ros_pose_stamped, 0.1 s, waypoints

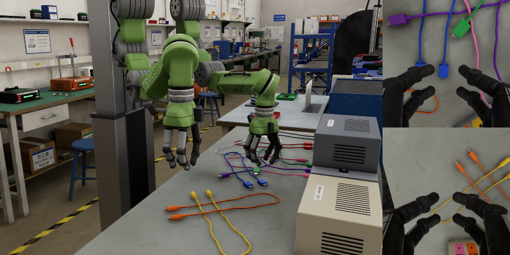R 360 -442 190, 0 0 -100, 0 100 0, 19, tips 19 -17 146, 18 17 147, -18 17 147, -18 -17 147. L 467 -62 83, 0 0 -100, 70 71 0, 33, tips 19 25 147, 18 -25 146, -18 -25 147, -18 24 147. Base. Camera 721 -1175 487, -40 88 -25, 91 41 -2
right_pose: {position: {x: 0.3604, y: -0.4417, z: 0.1903}, orientation: {x: -0.001, y: 1.000, z: 0.001, w: 0.001}}
right_gripper: {position: 0.0185}
right_thumb: {thumb_x: 0.0188, thumb_y: -0.0173, thumb_z: 0.1464}
right_index: {index_x: 0.0184, index_y: 0.0172, index_z: 0.1466}
right_middle: {middle_x: -0.0184, middle_y: 0.0171, middle_z: 0.1468}
right_ring: {ring_x: -0.0184, ring_y: -0.0171, ring_z: 0.1465}
left_pose: {position: {x: 0.4666, y: -0.0617, z: 0.0830}, orientation: {x: -0.379, y: -0.925, z: -0.001, w: 0.002}}
left_gripper: {position: 0.0332}
left_thumb: {thumb_x: 0.0188, thumb_y: 0.0246, thumb_z: 0.1465}
left_index: {index_x: 0.0184, index_y: -0.0246, index_z: 0.1464}
left_middle: {middle_x: -0.0184, middle_y: -0.0245, middle_z: 0.1467}
left_ring: {ring_x: -0.0184, ring_y: 0.0240, ring_z: 0.1465}
base: {forward: 0.0000, left: 0.0000, turn_left: 0.000}

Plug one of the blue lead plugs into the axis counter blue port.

right_pose: {position: {x: 0.3602, y: -0.4415, z: 0.1903}, orientation: {x: 0.000, y: 1.000, z: 0.002, w: 0.003}}
right_gripper: {position: 0.0184}
right_thumb: {thumb_x: 0.0188, thumb_y: -0.0168, thumb_z: 0.1464}
right_index: {index_x: 0.0184, index_y: 0.0168, index_z: 0.1465}
right_middle: {middle_x: -0.0184, middle_y: 0.0174, middle_z: 0.1469}
right_ring: {ring_x: -0.0184, ring_y: -0.0174, ring_z: 0.1466}
left_pose: {position: {x: 0.4650, y: -0.0701, z: 0.0833}, orientation: {x: -0.399, y: -0.917, z: 0.004, w: 0.001}}
left_gripper: {position: 0.0329}
left_thumb: {thumb_x: 0.0188, thumb_y: 0.0249, thumb_z: 0.1466}
left_index: {index_x: 0.0184, index_y: -0.0241, index_z: 0.1466}
left_middle: {middle_x: -0.0184, middle_y: -0.0248, middle_z: 0.1468}
left_ring: {ring_x: -0.0184, ring_y: 0.0242, ring_z: 0.1466}
base: {forward: -0.0001, left: -0.0001, turn_left: 0.000}
